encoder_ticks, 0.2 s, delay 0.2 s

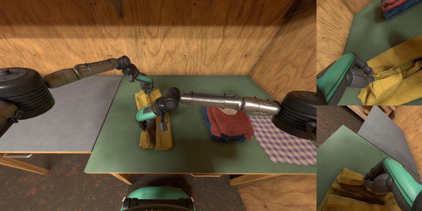R joints 82 34 -93 109 78 -47 -5, 400 59 851, -1 1 -100, 16 99 0, 0, tips 16 41 125, 23 50 126, 4 48 126, -12 46 122, -27 49 109. L joints 93 25 -100 57 121 -50 -48, 633 64 872, 0 0 -100, -36 93 0, 0, tips 16 -39 125, 21 -52 126, 8 -51 127, -13 -47 122, -28 -49 110. Torso joints 242. Base. Head 0 40. Camera 140 0 1292, 68 0 -74, 0 -100 0
2982,2429,992,3288,2936,1518,1987,0,16,41,125,23,50,126,4,48,126,-12,46,122,-27,49,109,3106,2328,912,2699,3420,1478,1496,0,16,-39,125,21,-52,126,8,-51,127,-13,-47,122,-28,-49,110,242,0,0,2048,2048,2505

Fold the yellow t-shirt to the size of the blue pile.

2991,2391,1001,3272,2931,1504,2014,0,19,73,108,19,32,117,4,39,121,-12,46,122,-28,49,109,3123,2378,926,2728,3418,1449,1497,0,20,-74,108,20,-34,118,5,-38,120,-13,-47,122,-27,-50,110,242,0,0,2048,2049,2505
